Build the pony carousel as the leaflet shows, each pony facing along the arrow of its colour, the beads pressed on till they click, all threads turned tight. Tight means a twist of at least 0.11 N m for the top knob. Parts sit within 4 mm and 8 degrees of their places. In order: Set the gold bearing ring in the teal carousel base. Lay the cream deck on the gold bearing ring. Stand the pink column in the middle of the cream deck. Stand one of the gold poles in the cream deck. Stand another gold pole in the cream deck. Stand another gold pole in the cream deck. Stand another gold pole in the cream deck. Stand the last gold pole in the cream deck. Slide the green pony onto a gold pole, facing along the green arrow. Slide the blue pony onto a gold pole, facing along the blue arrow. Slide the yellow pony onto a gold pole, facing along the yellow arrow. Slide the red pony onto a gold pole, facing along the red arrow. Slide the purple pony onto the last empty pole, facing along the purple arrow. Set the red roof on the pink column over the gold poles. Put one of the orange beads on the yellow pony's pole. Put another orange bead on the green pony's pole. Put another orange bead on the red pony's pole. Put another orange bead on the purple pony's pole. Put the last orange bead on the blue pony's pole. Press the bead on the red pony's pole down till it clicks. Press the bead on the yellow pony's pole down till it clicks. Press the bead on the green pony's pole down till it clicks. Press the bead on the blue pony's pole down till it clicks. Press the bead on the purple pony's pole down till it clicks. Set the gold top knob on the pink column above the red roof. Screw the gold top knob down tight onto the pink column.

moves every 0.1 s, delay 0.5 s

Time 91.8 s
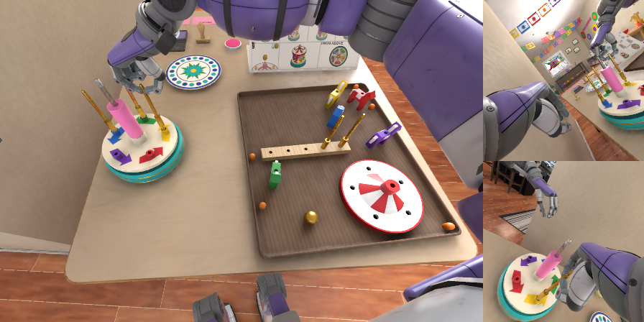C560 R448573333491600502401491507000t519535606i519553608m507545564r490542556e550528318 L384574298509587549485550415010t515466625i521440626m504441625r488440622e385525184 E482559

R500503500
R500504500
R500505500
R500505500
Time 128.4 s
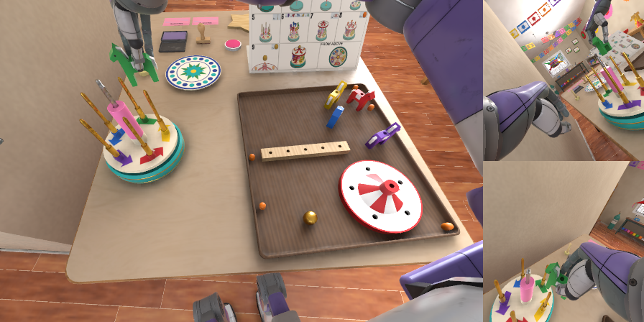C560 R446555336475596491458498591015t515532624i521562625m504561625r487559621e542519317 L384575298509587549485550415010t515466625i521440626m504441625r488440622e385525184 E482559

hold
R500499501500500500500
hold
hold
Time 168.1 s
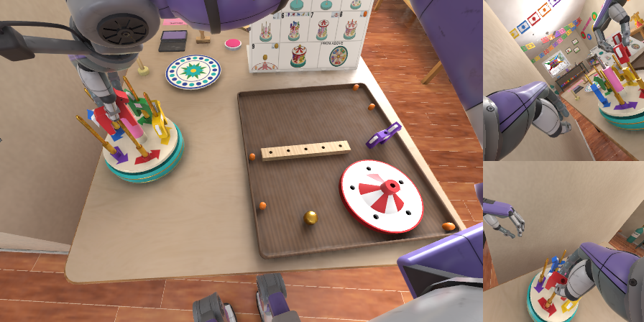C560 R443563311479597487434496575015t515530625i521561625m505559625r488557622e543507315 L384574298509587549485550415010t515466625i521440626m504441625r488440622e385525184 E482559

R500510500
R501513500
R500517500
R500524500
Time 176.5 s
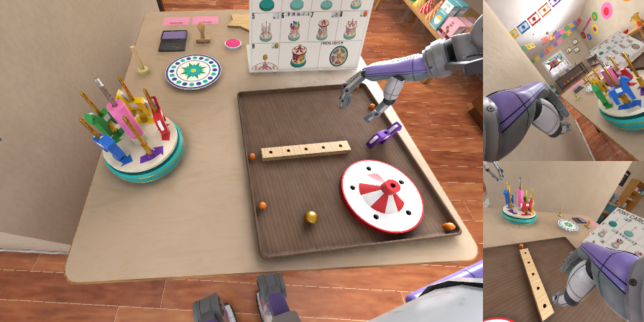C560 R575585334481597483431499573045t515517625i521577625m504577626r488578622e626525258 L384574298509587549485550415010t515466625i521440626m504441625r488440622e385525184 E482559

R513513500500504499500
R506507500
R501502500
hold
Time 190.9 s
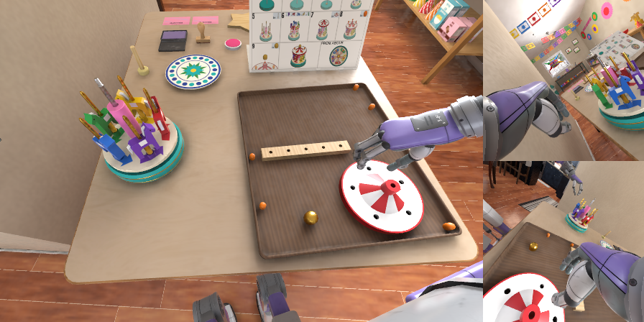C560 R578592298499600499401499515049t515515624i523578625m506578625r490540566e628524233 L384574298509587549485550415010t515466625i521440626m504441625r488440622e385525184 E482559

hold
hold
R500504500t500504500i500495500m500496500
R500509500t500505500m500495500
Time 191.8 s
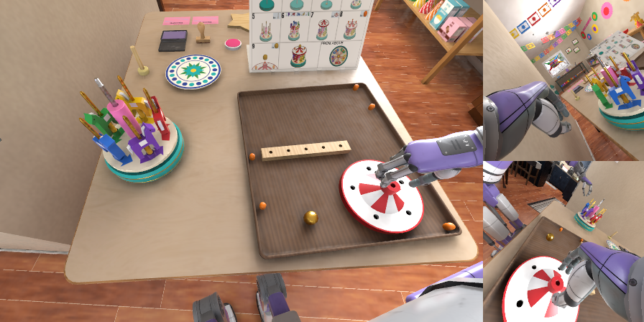C560 R588599294500600500401500511044t515517624i523576625m506576625r490540566e628524229 L384574298509587549485550415010t515466625i521440626m504441625r488440622e385525184 E482559

Rt500505500i500495500m500495500
Rt500505500i500501500m500495500
Rt500504499i500497499m500498499
Rt501513497i499493498m500495498r500500498
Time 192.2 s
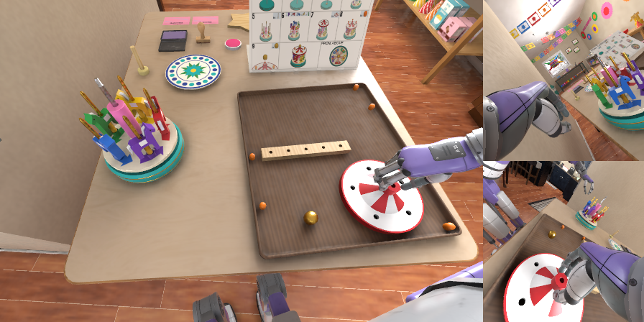C560 R588603294500600500401500511033t515522625i523569625m506570625r490540566e628525230 L384574298509587549485550415010t515466625i521440626m504441625r488440622e385525184 E482559

Rt501516495i499490497m500493496r500500497
R500498500i499491498m500493497r500500497
R500495500t501516496i499490498m500492497r500500497
R500492500r500500497
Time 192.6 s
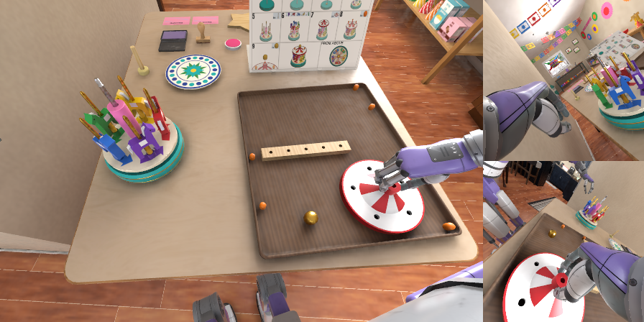C560 R588603294500600500401500511025t515526625i524566625m506566625r490540566e628525230 L384574298509587549485550415010t515466625i521440626m504441625r488440622e385525184 E482559

R500490500t501517495i498490497m500492497r500500497
R500488500r500501497
R500487500t502520494i498489497m500491497r500501497e499502495
R500492500t503522493i498488496m500490496r500501497
R500497500t503523493r500501498
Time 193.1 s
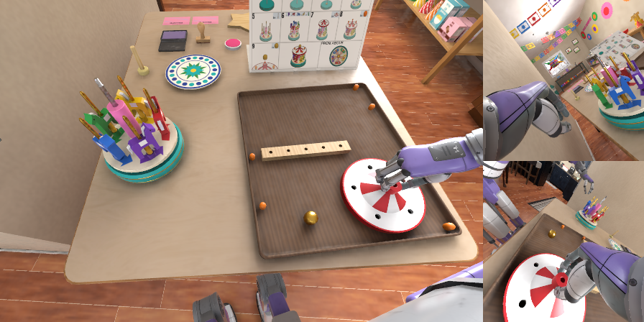C560 R588602294500600500401500511024t515526624i524565626m506565625r490540561e628525230 L384574298509587549485550415010t515466625i521440626m504441625r488440622e385525184 E482559

hold
Rr500501499
R498498501
R490495506
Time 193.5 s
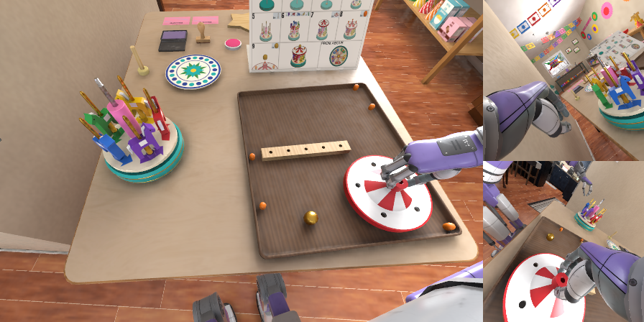C560 R588597294500600500401500511023t515527624i524565626m506565625r490541558e628525228 L384574298509587549485550415010t515466625i521440626m504441625r488440622e385525184 E482559

R479490511
R468485517
R460481521500501500500
R455479523
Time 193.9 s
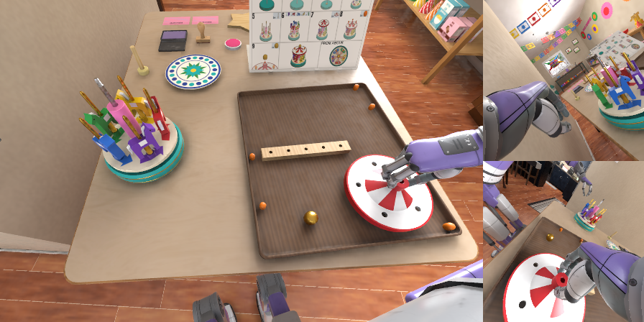C560 R588597294500600500401500511023t515527624i524565625m507565625r490543556e628525228 L384574298509587549485550415010t515466625i521440626m504441625r488440622e385525184 E482559

R452477523
R452478522500501501500
R452478521
R451477520
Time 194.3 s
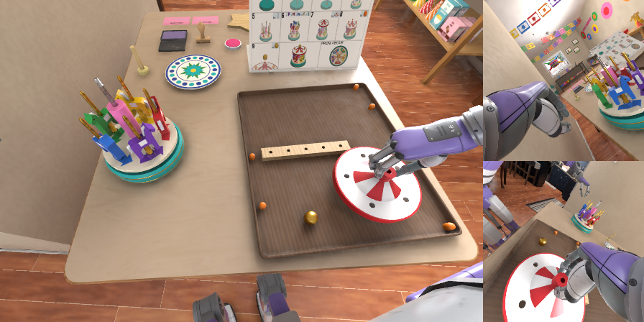C560 R576592300500600500401500511023t515527624i524565625m507565625r490543556e628524236 L384574298509587549485550415010t515466625i521440626m504441625r488440622e385525184 E482559

R450477519500501500500
R450477518
R450477517501501501500
R450477516501501501500e476498549
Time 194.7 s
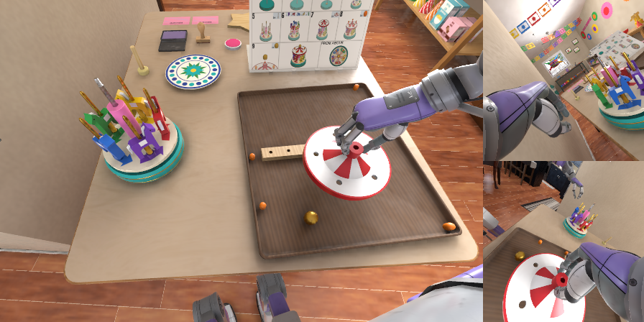C560 R556583309500600499401500512023t515527624i524565625m507565625r490543556e627524254 L384574298509587549485550415010t515466625i521440626m504441625r488440622e385525184 E482559

R450477514e472494547
R449477513500501500500t504523492e468491546
R448477512500502501500
R449477511
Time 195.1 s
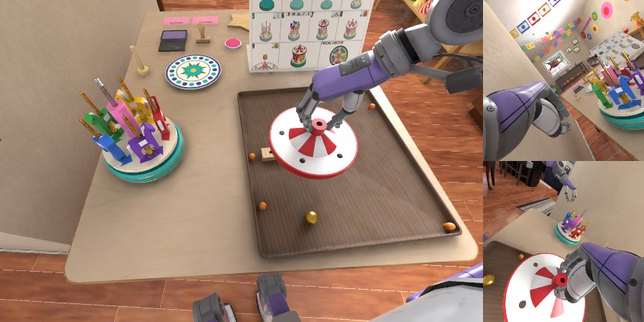C560 R535573316500600499401500513023t515527624i524565625m507565625r490543556e620526275 L384574298509587549485550415010t515466625i521440626m504441625r488440622e385525184 E482559

R449477510
R448477509
R448477508501501500500e454485529
R449478506e454482523
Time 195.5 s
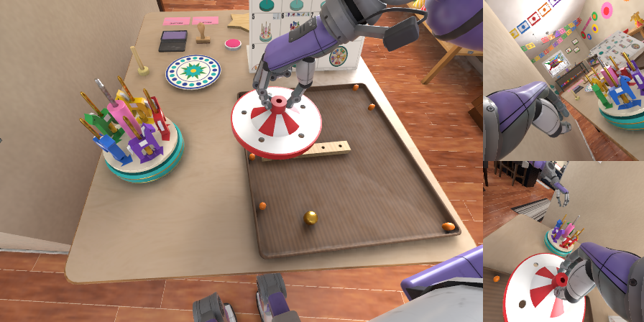C560 R514564322500600499401500515023t516527624i524565625m507565625r490543556e607523294 L384574298509587549485550415010t515466625i521440626m504441625r488440622e385525184 E482559

R447477505500501501500e452483520
R447477504500501501500e451483516
R447478503e450484512
R447479502501501501500t502522494i497486496e449484508
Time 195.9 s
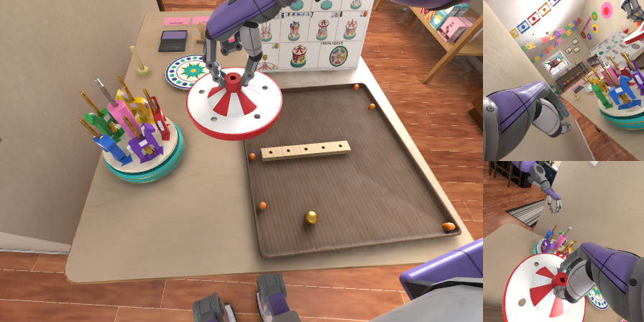C560 R492555325500600499401500516023t517527624i524566625m507565625r490543556e588518308 L384574298509587549485550415010t515466625i521440626m504441625r488440622e385525184 E482559

R446482501e447487505
R445484500e447488501
R445488498500501501500e447490497
R448492498
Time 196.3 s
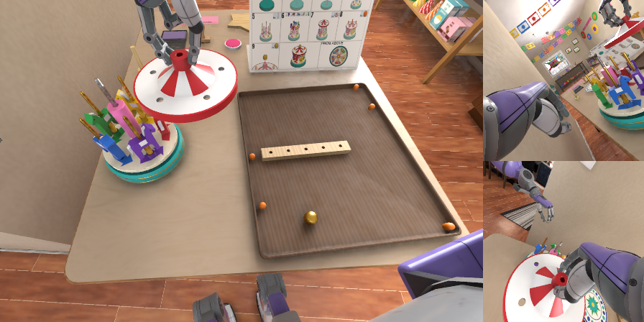C560 R470546327499600499401500517023t517527624i524566625m507565625r490543556e567511315 L384574298509587549485550415010t515466625i521440626m504441625r488440622e385525184 E482559

R456496498
R472505498501501501500
R487513499
R497512501
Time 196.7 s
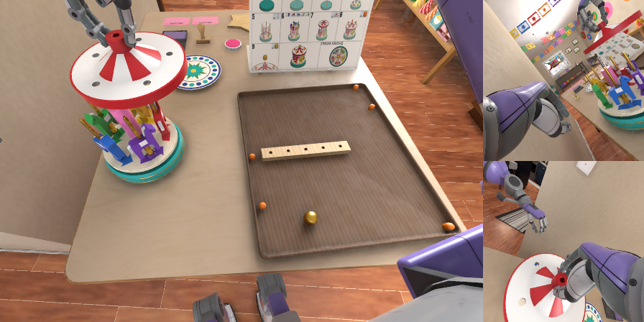C560 R447539326499600499402499518023t516527625i524565626m507565625r490543556e544506315 L384574298509587549485550415010t515466625i521440626m504441625r488440622e385525184 E482559

hold
hold
Rt501523492i498487496m499491497
hold
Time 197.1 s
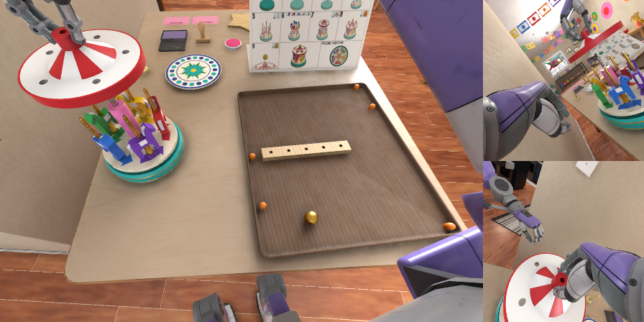C560 R434540325499600499402499519023t516527625i524565626m507565625r490543556e531506313 L384574298509587549485550415010t515466625i521440626m504441625r488440622e385525184 E482559

R500501501499498499500
R500504501497496499500
R499508500
R500511500499498499500
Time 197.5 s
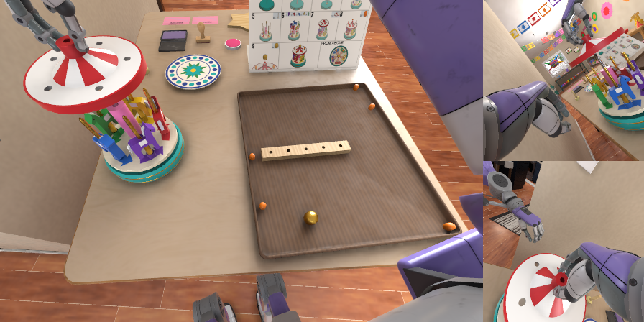C560 R434542325498600499402498519023t516527625i524565626m506565625r490543556e531507313 L384574298509587549485550415010t515466625i521440626m504441625r488440622e385525184 E482559

R500512500
R500514500
R500519500e502507502
R500523500e504507502
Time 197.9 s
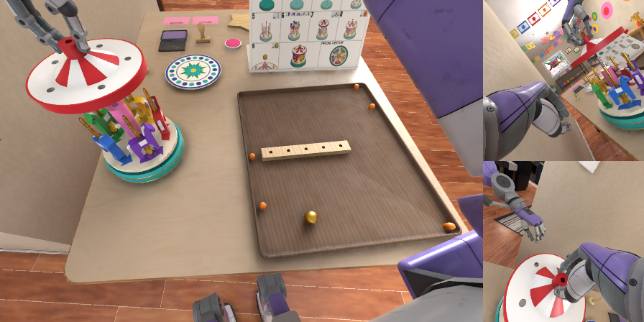C560 R434543325499600496401500516023t515527624i524565626m506565625r490543556e530509313 L384574298509587549485550415010t515466625i521440626m504441625r488440622e385525184 E482559

R500521500e502509502
R500516500e501510502
R500514500e501507501
R500511500
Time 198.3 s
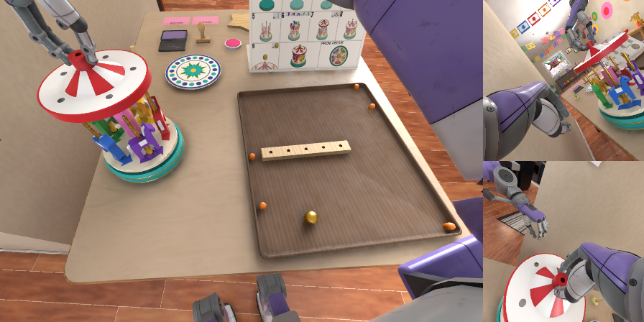C560 R434550325500600497401501515023t515527624i524565626m506565625r490543556e530512314 L384574298509587549485550415010t515466625i521440626m504441625r488440622e385525184 E482559

R500511500
R500513500
R500508500
hold
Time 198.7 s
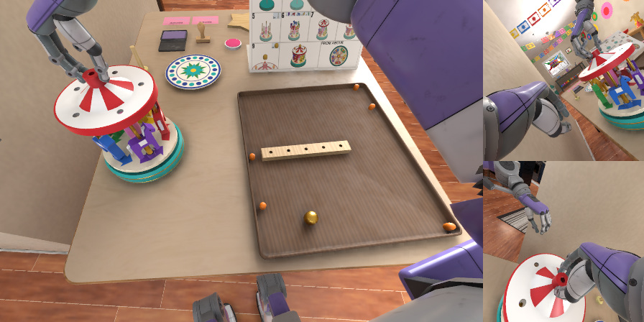C560 R434558325500600497401501515023t515527624i524565626m506565625r490543556e531515315 L384574298509587549485550415010t515466625i521440626m504441625r488440622e385525184 E482559

hold
hold
Rt501511497i499493498m500495498
R500499501t501500500i500499500m500499500
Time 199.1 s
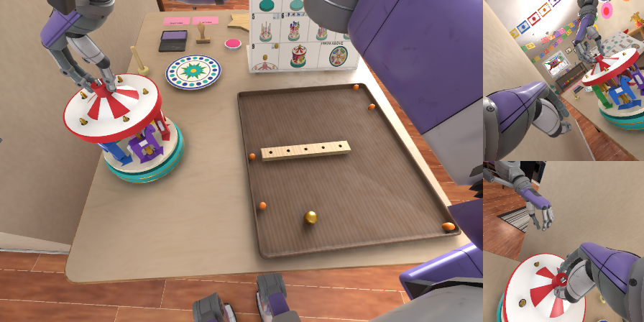C560 R434562325500600497401501515023t515527624i524565626m506565625r490543556e531518315 L384574298509587549485550415010t515466625i521440626m504441625r488440622e385525184 E482559

Rt500499500i500501500m500501500
R500499500t500499500i500502500m500502500
Rt499499500i500502500m500503500
Rt500498500i500503500m500503500
Rt500493500i500508500m500508500r500499504
Rt500491500i500510500m500510500r500499505
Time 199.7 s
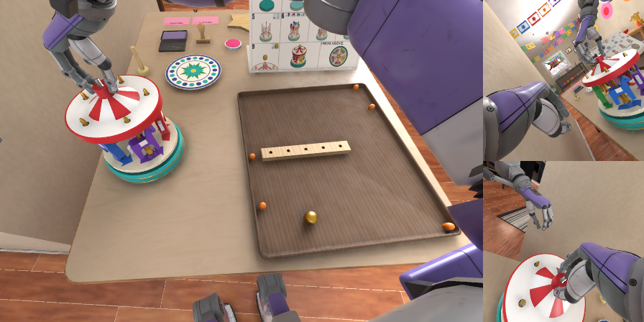C560 R434562326500600497401501515026t516525625i524566626m506565625r490543556e531518315 L384574298509587549485550415010t515466625i521440626m504441625r488440622e385525184 E482559

Rr500499505
Rt500497500r500499505
Rm501501500r500499505
R500499500t500504500i499497500m501498500
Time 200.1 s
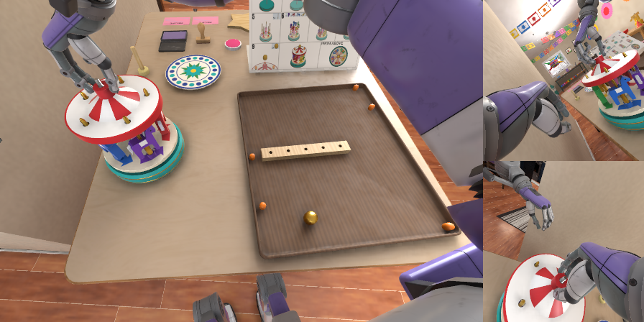C560 R434562326500600497401501515034t516522625i524571626m506570625r490542557e531518315 L384574298509587549485550415010t515466625i521440626m504441625r488440622e385525184 E482559

R500490500t500506500i499494500m500495500
R501479500i500494500m500495500
R509475502500502500500t500501500i500498500m500498500
R520477505500504500500t500506499i500496499m500497499
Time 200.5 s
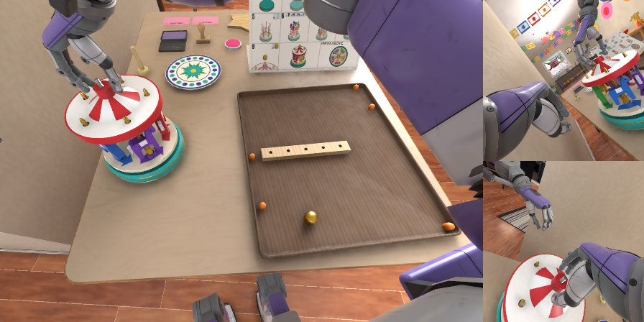C560 R434562326500600497401501515048t515515625i524578626m506578625r490541564e531518315 L384574298509587549485550415010t515466625i521440626m504441625r488440622e385525184 E482559

R534490508500506500500t499501500i500498500m500499500e534491504
R546505511500507500500t500503500i500497500m500498500e546498505
R554515513500508500500t500508498i500495499m500495499r500500498e553505504
R555517513500509500500t500501500i500501500m500499500r500500501e553507500
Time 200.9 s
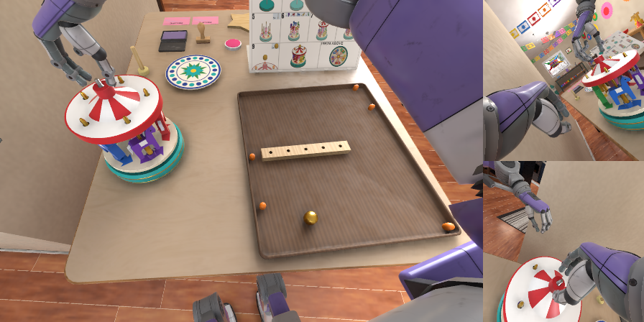C560 R435555326500600497401500516038t516520625i524572626m506573625r490541566e532515315 L384574298509587549485550415010t515466625i521440626m504441625r488440622e385525184 E482559

R553517512500509499500t500498500r500500501e550508495
R554518512500509499500e549508493
R553518513500508499500i500501500e547508490
R554517513500508500500e546510487
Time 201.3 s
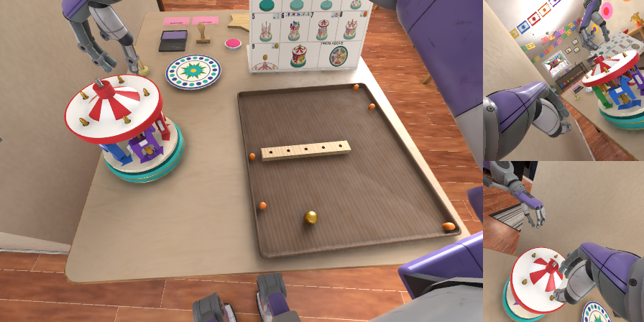C560 R452555330499600497403500526029t515525624i524568625m506570625r490541565e550513317 L384574298509587549485550415010t515466625i521440626m504441625r488440622e385525184 E482559

R554517513500509500500e545511484
R553517512500509499500e544509481
R552517512500509499500e538508480
R554517513500509499500e539508477
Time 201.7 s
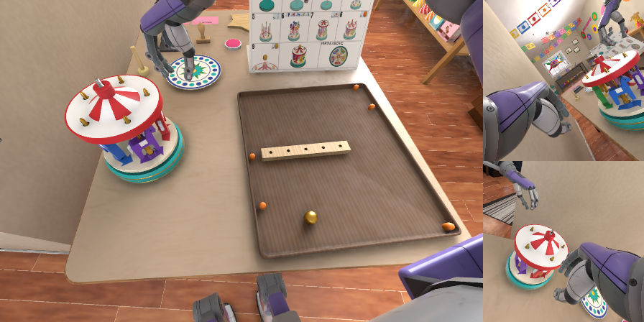C560 R474563336499600498407500538033t515523624i524571626m506571625r490541566e571517315 L384574298509587549485550415010t515466625i521440626m504441625r488440622e385525184 E482559

R554517513500509500500e536508475
R553517512500508500500
R554517512500509499500
R553518512500509499500
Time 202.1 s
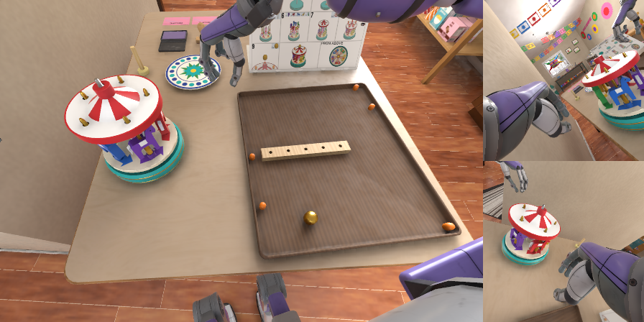C560 R497570341499600498413500550033t515523624i524571626m506571625r490541566e590521307 L384574298509587549485550415010t515466625i521440626m504441625r488440622e385525184 E482559

R552516513500509500500
R553517513500509500500
R555517513500509499500
R555517513500509499500
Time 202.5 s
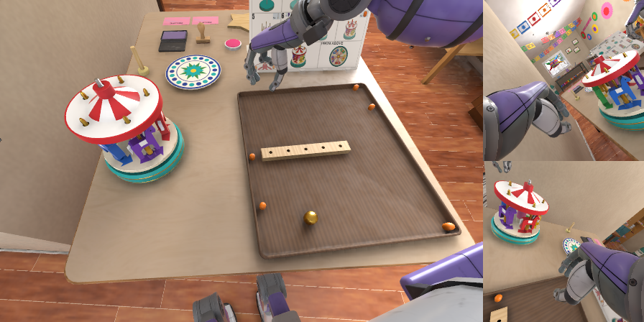C560 R519577347499600499420500560033t515523624i524571626m506571625r490541566e604524296 L384574298509587549485550415010t515466625i521440626m504441625r488440622e385525184 E482559

R554517513500509499500
R552517512501509499500
R553517513501509500500
R554517513500509500500
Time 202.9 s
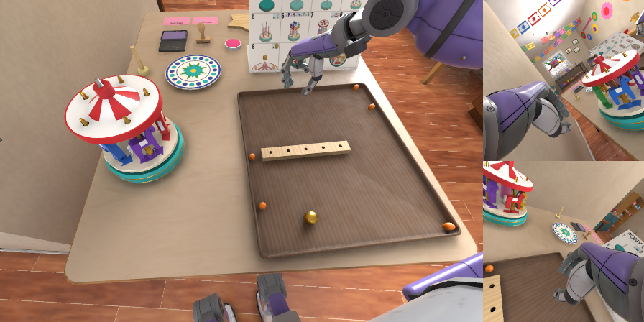C560 R541584352499600499429500570033t515523624i524571626m506571625r490541566e613527286 L384574298509587549485550415010t515466625i521440626m504441625r488440622e385525184 E482559

R553517512500508499500
R554518512500509499500
R554517513501509500500
R554517513501509500500
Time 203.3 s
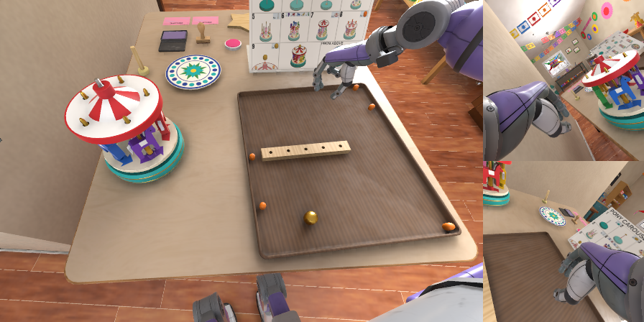C560 R564591358499600500438500579033t515523624i524571626m506571625r490541566e618528278 L384574298509587549485550415010t515466625i521440626m504441625r488440622e385525184 E482559

R551516512501509499500
R546516511500508499500
R536516508500506499500e496501510
R521517505e494502509
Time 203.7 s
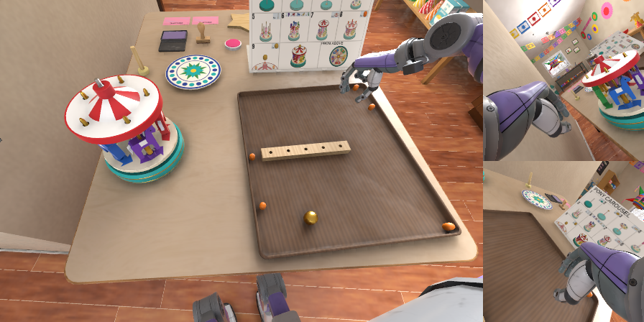C560 R586598364499600500449500586033t515523624i524571626m506571625r490541566e619529276 L384574298509587549485550415010t515466625i521440626m504441625r488440622e385525184 E482559

R509511503501502499500
R503507500
hold
hold
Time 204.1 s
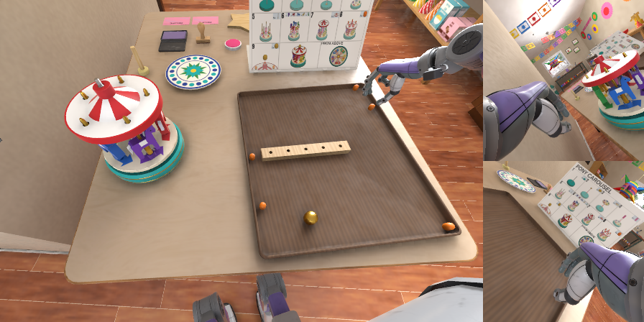C560 R605605368499600499458500591033t515523624i524571626m506571625r490541566e618530279 L384574298509587549485550415010t515466625i521440626m504441625r488440622e385525184 E482559

R500504500t500501500i500498500m500499500
R500509500t500504500i500495500m500495500
R499511500i500495500
R500510500t500504500i500494500m500495500
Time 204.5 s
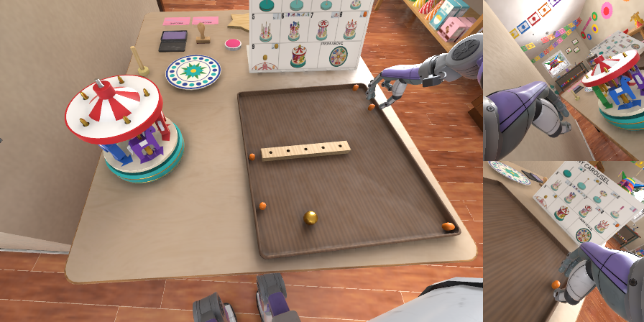C560 R607608369500600500460500592033t515523624i524571626m506571625r490541566e617531280 L384574298509587549485550415010t515466625i521440626m504441625r488440622e385525184 E482559

R500508500t500503500i500494500m500495500
R500505500t500503500i500494500m500495500
Rt500503500i500494500m500495500
Rt500503500i500494500m500495500
Rt499503500i500494500m500495500
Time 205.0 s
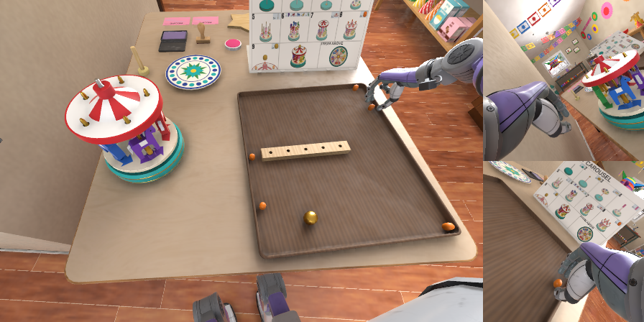C560 R607612369500600500460500592025t515527624i524566626m506566625r490541566e616532281 L384574298509587549485550415010t515466625i521440626m504441625r488440622e385525184 E482559

Rt499504500i500494499m500495500
Rt500499500i500494499m500495500
Rt501503499i499498499m500499499
Rt501509498i499498499m500498498r500500497
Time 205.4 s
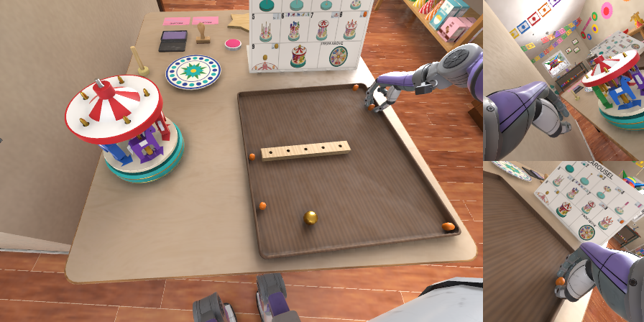C560 R607614369500600500460500592014t516530624i524559626m506560625r490541566e616533282 L384574298509587549485550415010t515466625i521440626m504441625r488440622e385525184 E482559

Rt501511497i499498499
R500498500i499496499m500497499r500500497
R500495500i499495498m499496498r500500497
R500492500i499494498m499495498
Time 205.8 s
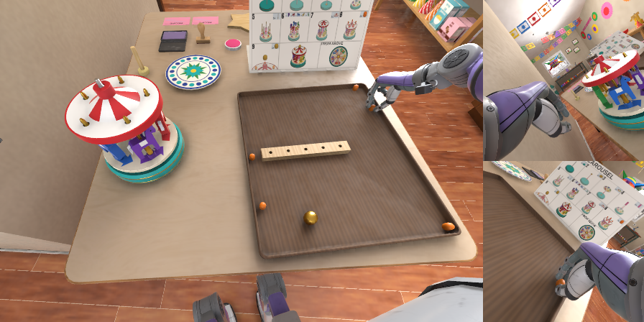C560 R607613369500600500460500592009t515530625i524553626m506555626r490541566e616533282 L384574298509587549485550415010t515466625i521440626m504441625r488440622e385525184 E482559

R500491500r500500497
R500490500
R500490500i499496499r500501497
R500494500
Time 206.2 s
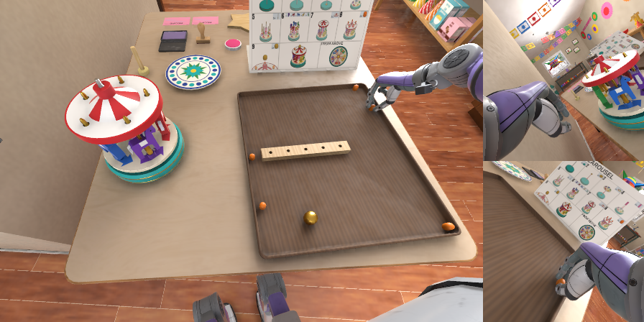C560 R607613369500600500460500592008t515533624i524554626m507557625r490541563e616533281 L384574298509587549485550415010t515466625i521440626m504441625r488440622e385525184 E482559

hold
Rr500501498
hold
R498499500
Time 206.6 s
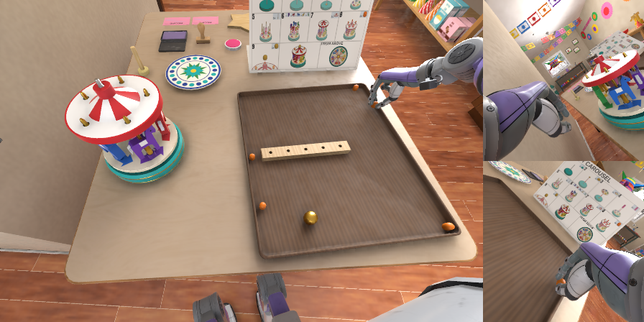C560 R607609369500600500460500592007t515533624i524553625m506556625r490541559e617531280 L384574298509587549485550415010t515466625i521440626m504441625r488440622e385525184 E482559

R488496499500499500500
R476493497500497500500
R462489495500495500500
R453487493500495500500
R448485493500495500500
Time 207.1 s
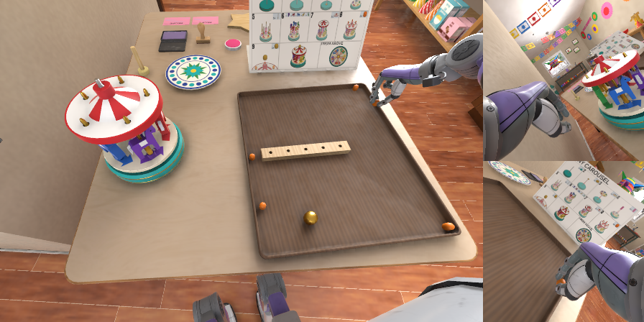C560 R607608369500600500460500592007t515533624i524553626m506556625r490542556e617531280 L384574298509587549485550415010t515466625i521440626m504441625r488440622e385525184 E482559

R447485493499494501500
R445485493499494501500
R443484492500494500500
R444484492500494500500e494495512
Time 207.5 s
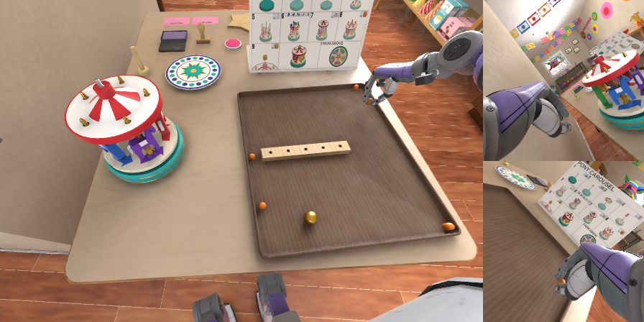C560 R596605367500600501455500590007t515533624i524553626m506556625r490542556e618530278 L384574298509587549485550415010t515466625i521440626m504441625r488440622e385525184 E482559

R444484492500494501500
R446484493500494500500
R445485492499494500500
R445485493500494500500
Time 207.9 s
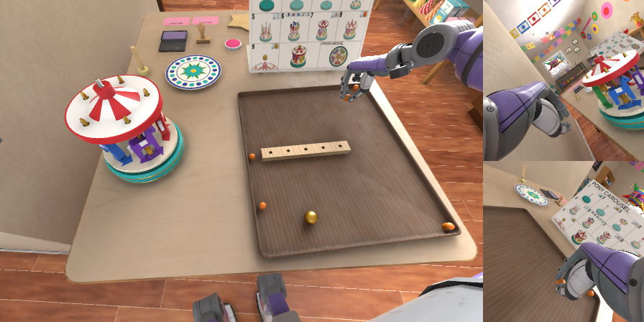C560 R573599364500600500449500586007t515533624i524553626m506556625r490542556e617529280 L384574298509587549485550415010t515466625i521440626m504441625r488440622e385525184 E482559

R445485492500494501500e480496524
R445485492500494501500e479493524
R446484493500494500500
R445484493500494500500
